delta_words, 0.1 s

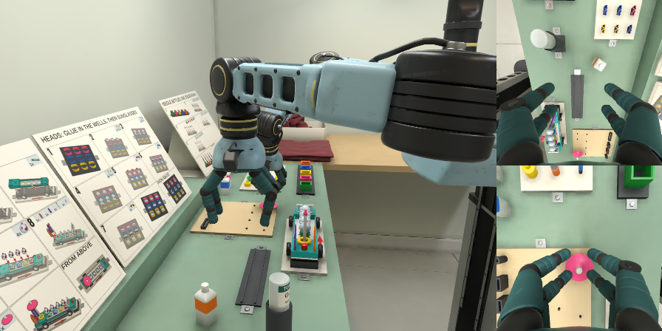R 60 380 1056, 4 95 31, 99 0 -15, 22, tips 18 -19 131, 19 19 131, -19 19 131, -19 -19 131. L -16 249 566, 0 100 0, -99 0 14, 69, tips 19 43 131, 19 -43 131, -19 -43 131, -19 43 131. Base. Camera 450, 0 28 96, 100 1 0

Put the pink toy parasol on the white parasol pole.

R down 20 open 1t500500500i500501500m500500500r500499500 L right 0 tipaway 0 open 1i500500500m500500500r500500500 B500500500
